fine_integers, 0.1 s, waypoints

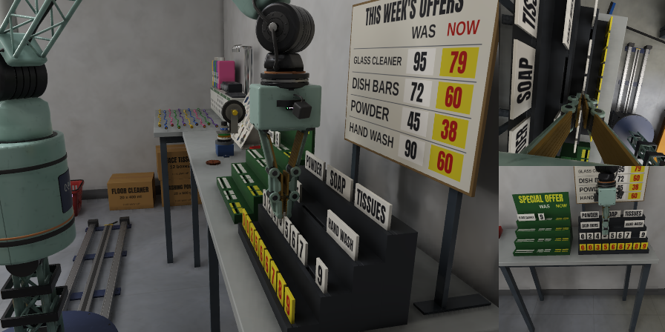R 662 -559 953, 0 0 -100, -100 1 0, 4. Camera 430 -1290 1245, 21 94 -26, 98 -22 0
66175,-55905,95294,22121,-22300,31,374

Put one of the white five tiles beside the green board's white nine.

66270,-55466,100073,22124,-22302,46,5
